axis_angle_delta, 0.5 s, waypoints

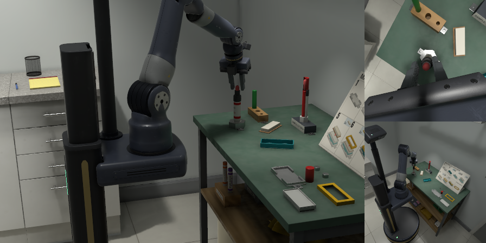R 462 291 166, 19 23 -95, 78 -63 0, 31. Base. Camera -242 -1801 758, 21 93 -32, 97 -23 -2

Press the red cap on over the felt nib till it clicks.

position: 0.0 -0.1 1.3; rotation: -0.54 0.79 0.28 0.3; gripper: 4.2
base: 0.0 0.0 0.0
